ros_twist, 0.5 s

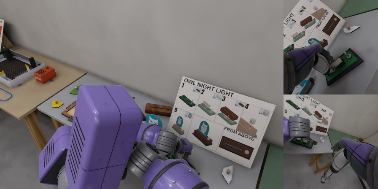R 355 -10 245, 0 0 -100, 100 0 0, 96, tips 15 -12 123, 21 106 124, 4 106 125, -13 107 122. L 502 190 46, -3 16 -99, -97 -22 0, 9, tips 16 -33 124, 24 -58 125, 7 -57 126, -10 -42 56. Base. Camera 145 -329 892, 26 74 -62, 94 -35 -2

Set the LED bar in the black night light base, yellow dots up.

right_twist: {linear: {x: 0.000, y: 0.000, z: 0.000}, angular: {x: 0.00, y: 0.00, z: 0.00}}
right_gripper: {position: 0.096}
right_thumb: {thumb_x: 0.000, thumb_y: 0.000, thumb_z: 0.000}
right_index: {index_x: 0.000, index_y: 0.000, index_z: 0.000}
right_middle: {middle_x: 0.000, middle_y: 0.000, middle_z: 0.000}
right_ring: {ring_x: 0.000, ring_y: 0.000, ring_z: 0.000}
left_twist: {linear: {x: -0.005, y: -0.003, z: -0.019}, angular: {x: 0.03, y: 0.00, z: -0.03}}
left_gripper: {position: 0.000}
left_thumb: {thumb_x: 0.000, thumb_y: 0.000, thumb_z: 0.000}
left_index: {index_x: 0.000, index_y: 0.000, index_z: 0.000}
left_middle: {middle_x: 0.000, middle_y: 0.000, middle_z: 0.000}
left_ring: {ring_x: 0.000, ring_y: 0.000, ring_z: 0.000}
cmd_vel: {linear: {x: 0.000, y: 0.000}, angular: {z: 0.000}}
